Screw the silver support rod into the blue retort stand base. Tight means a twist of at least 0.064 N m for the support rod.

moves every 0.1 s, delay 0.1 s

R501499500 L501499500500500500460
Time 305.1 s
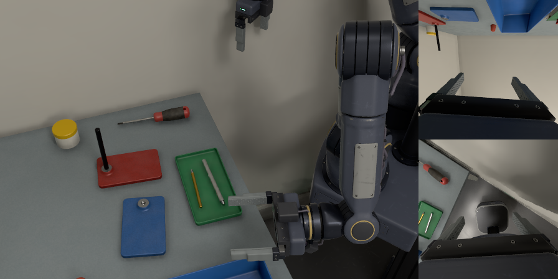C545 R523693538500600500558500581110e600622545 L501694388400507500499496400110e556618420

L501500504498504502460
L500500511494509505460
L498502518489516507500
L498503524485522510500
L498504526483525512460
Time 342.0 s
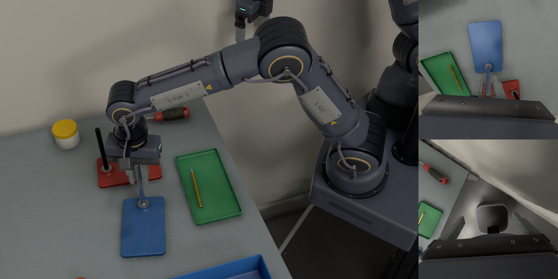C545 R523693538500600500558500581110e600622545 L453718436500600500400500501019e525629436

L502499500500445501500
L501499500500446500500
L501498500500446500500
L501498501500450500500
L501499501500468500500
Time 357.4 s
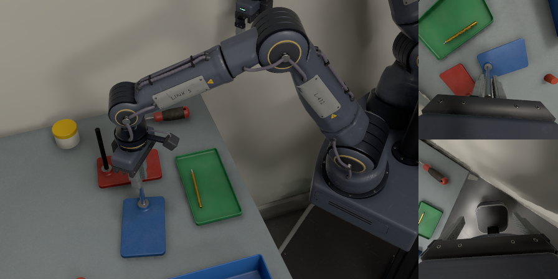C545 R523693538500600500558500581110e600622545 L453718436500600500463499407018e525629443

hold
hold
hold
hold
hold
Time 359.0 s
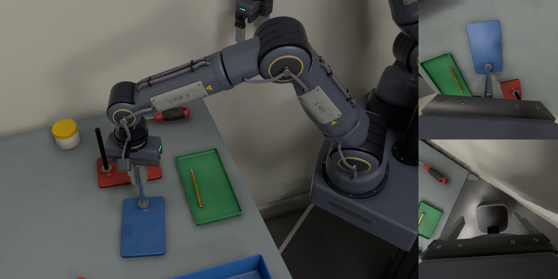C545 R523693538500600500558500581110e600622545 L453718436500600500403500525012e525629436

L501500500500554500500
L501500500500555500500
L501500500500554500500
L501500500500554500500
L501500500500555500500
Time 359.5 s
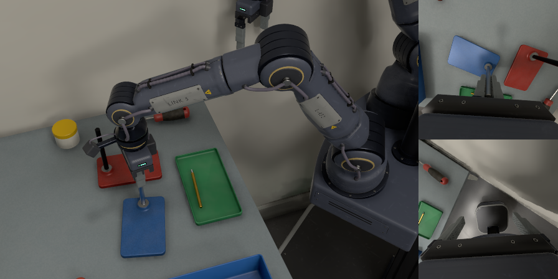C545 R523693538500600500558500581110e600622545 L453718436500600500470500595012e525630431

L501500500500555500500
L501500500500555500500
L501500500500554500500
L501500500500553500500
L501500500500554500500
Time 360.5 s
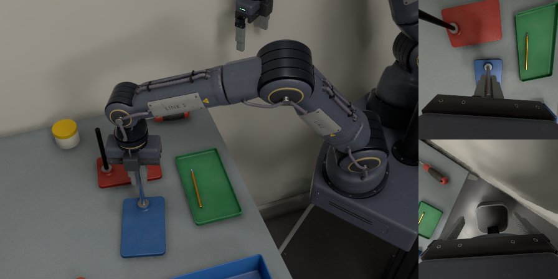C545 R523693538500600500558500581110e600622545 L453718436500600500599500485012e525632423

L501500500500555500500
L501500500500555500500
L501500500500555500500
L501500500500550500510
L501500500500532500507
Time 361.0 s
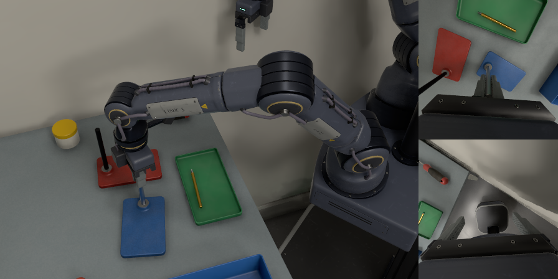C545 R523693538500600500558500581110e600622545 L453718436500600500540500408012e525634419

L501499500500512500500
hold
L502499501500496500500
L502499501500477500500
L501498500500457501500
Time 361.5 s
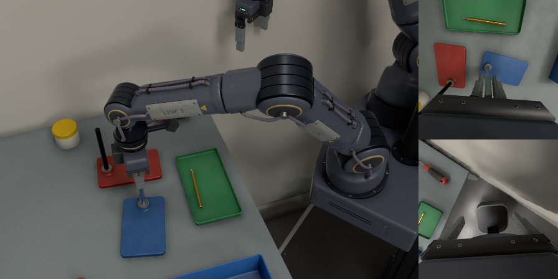C545 R523693538500600500558500581110e600622545 L453719436500600500527500404019e525634418

L501498500500448501500
L502499501500446500500
L502500500500445500500
L501499500500444500500
L501498500500446500500
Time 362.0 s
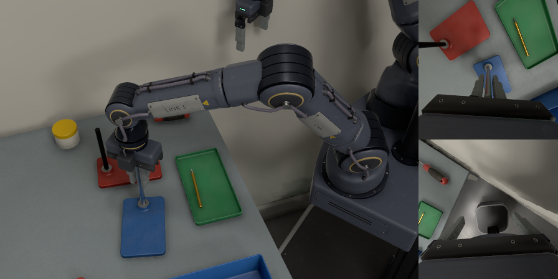C545 R523693538500600500558500581110e600622545 L453719436500600500595500469019e525632422

L501499500500447500500
L501499501500446500500
L501499500500445500500
L501499500500445500500
L502499500500445500500
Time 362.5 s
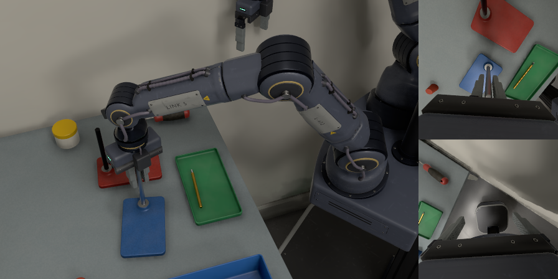C545 R523693538500600500558500581110e600622545 L453719436500600500577500564019e525631426

L502499501500446500500
L501499500500447500500
L501499500500446500500
L501499500500445500500e499500505
L502499500500445500500
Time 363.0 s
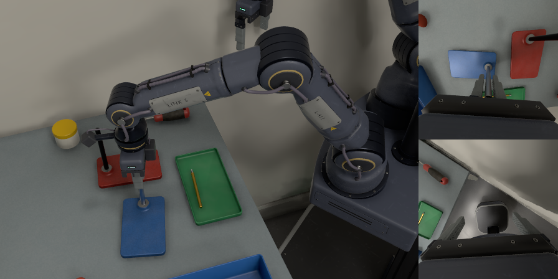C545 R523693538500600500558500581110e600622545 L453719436500600500486500599019e525630430

L502499500500446500500
L501499501500445500500
L501499501500446500500
L501498500500446501500
L501498500500446501500
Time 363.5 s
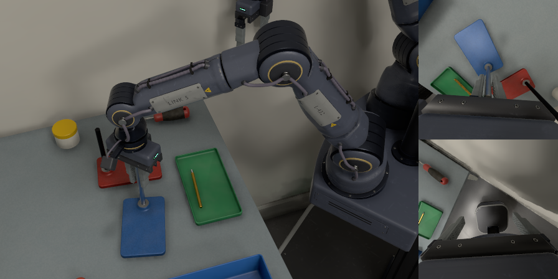C545 R523693538500600500558500581110e600622545 L453719436500600500409500541019e525630434

L501499500500446500500
L501499500500445500500
L502499500500445500500
L502499501500445500500
L501499501500446500500
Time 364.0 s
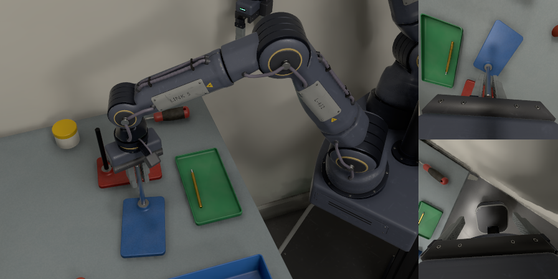C545 R523693538500600500558500581110e600622545 L453719436500600500418500443019e525629439

L501499500500451500500
L501499500500468500500
hold
hold
L502498500499500501481
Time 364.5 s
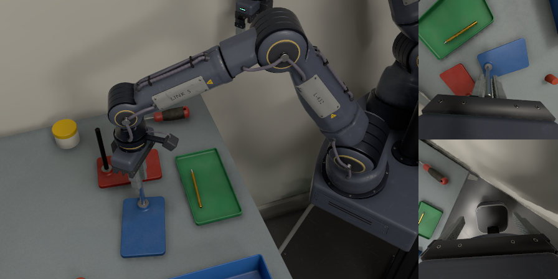C545 R523693538500600500558500581110e600622545 L453719436500600500463500407019e525629443

hold
L502499500500500500500
hold
hold
hold
hold
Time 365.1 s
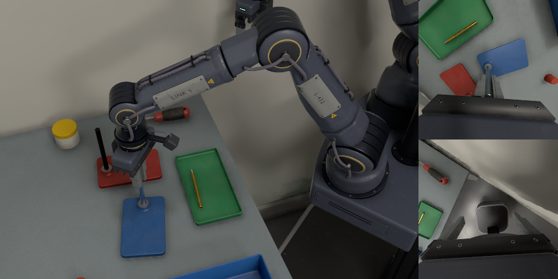C545 R523693538500600500558500581110e600622545 L453718436500600500463500407012e525629443

hold
L501500500500523500500
L501500500500545500500
L501500500500555500500
L501500500500554500500
L501500500500555500500
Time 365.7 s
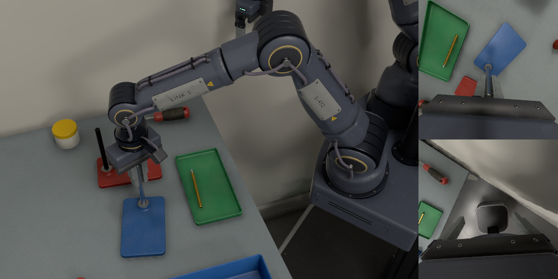C545 R523693538500600500558500581110e600622545 L453718436500600500416500446012e525629440

L501500500500555500500
L501500500500555500500
L501500500499555500500
L501500500499555500500
L501500500500556500500
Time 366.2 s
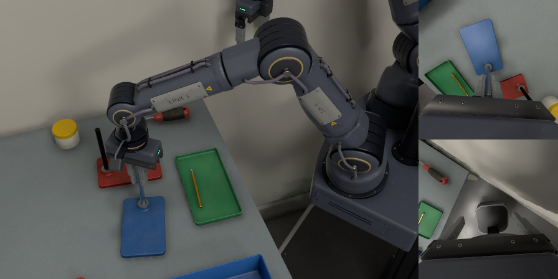C545 R523693538500600500558500581110e600622545 L453718436500600500409500542012e525629435

L501500500500555500500e500502488
L501500500500554500500
L501500500500554500500
L501500500500554500500
L501500500500554500500
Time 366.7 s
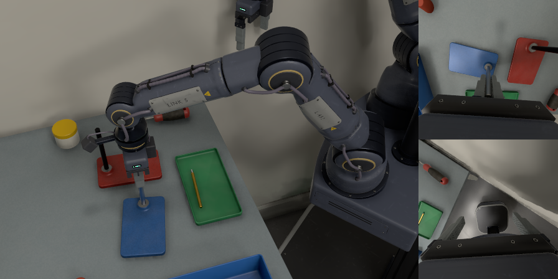C545 R523693538500600500558500581110e600622545 L453718436500600500488500599012e525630430

L501500500500554500500
L501500500500555500500
L501500500500554500500
L501500500500555500500
L501500500500554500500
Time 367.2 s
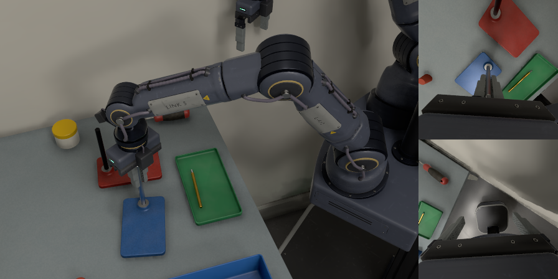C545 R523693538500600500558500581110e600622545 L453718436500600500578500563012e525631426

L501500500500554500500
L501500500500554500500
L501500500500554500500
L501500500500554500500
L501500500500554500500
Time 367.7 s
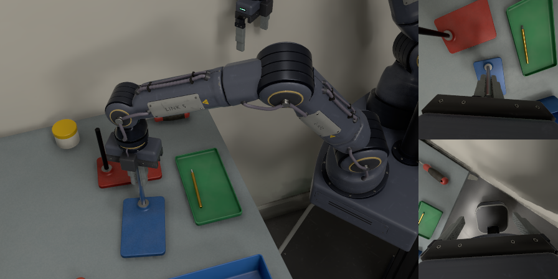C545 R523693538500600500558500581110e600622545 L453719436500600500595500468012e525632422

L501500500500553500500
L501500500500547500500
L501500500500537500500
L502500500500532500500
L502500500500526500500
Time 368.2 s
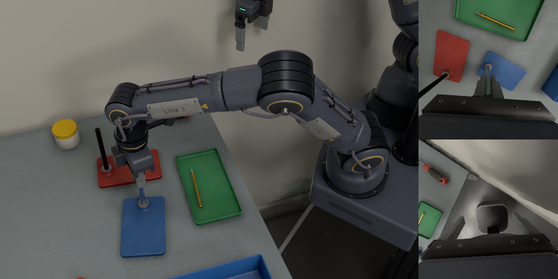C545 R523693538500600500558500581110e600622545 L453719436500600500539500408011e525634419

L502500500500515500500
L501500500500506500500
hold
hold
L501500500500500500528
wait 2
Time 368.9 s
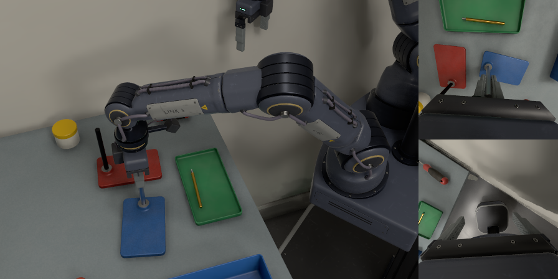C545 R523693538500600500558500581110e600622545 L453719436500600500521500402012e525634418

hold
hold
hold
L502493500
L502484501
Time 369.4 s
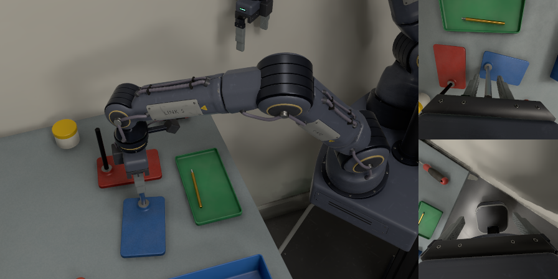C545 R523693538500600500558500581110e600622545 L453719436500600500521500402040e525634418

L501473501
L502464501
L505460501500500503500
L512461501499500507500
L519469501499500511500
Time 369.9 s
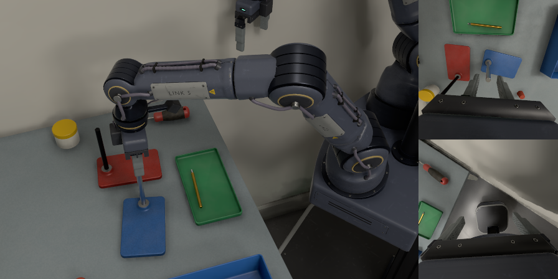C545 R523693538500600500558500581110e600622545 L454702436497600500521501402040e530630419

L524481502499500515500
L526489502499500517500
L527491503498500517500
L526492502498500516500
L523492502499500515500
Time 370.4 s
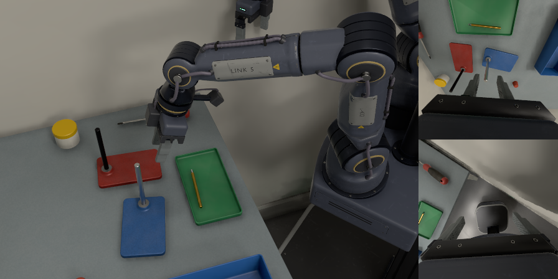C545 R523693538500600500558500581110e600622545 L467694437469595497520504402040e556618421

L520494502500500512500
L516495502500500509500
L510496501499500506500
hold
L502499500
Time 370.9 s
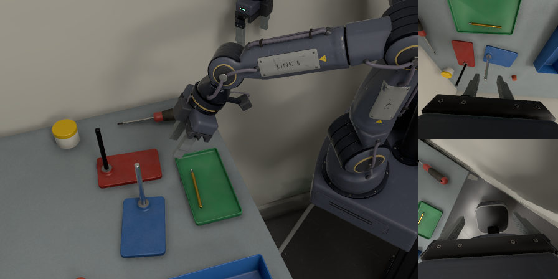C545 R523693538500600500558500581110e600622545 L474692438452588496519506402040e575615425

hold
hold
hold
hold
hold
